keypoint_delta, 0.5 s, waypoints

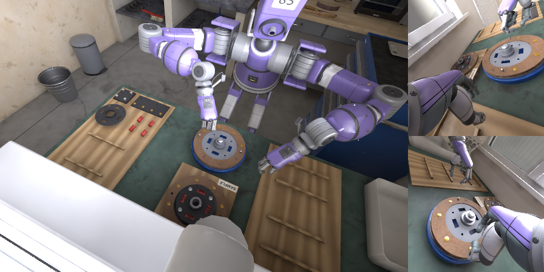R 69 646 531, 0 100 1, 22 1 -98, 10, tips 18 29 106, 18 64 108, 7 43 74, -10 40 66. L 296 659 352, 0 100 0, 93 0 36, 43, tips 14 -18 124, 23 -75 126, 6 -76 126, -10 -40 66. Base. Camera 730, 6 80 59, 100 -7 0

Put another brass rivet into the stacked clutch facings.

R322500586499500503498500493t500499500i500500500m500500500r500499500 L500499500504500501495500498t500500500i500499500m500500500r500500500 B500500500
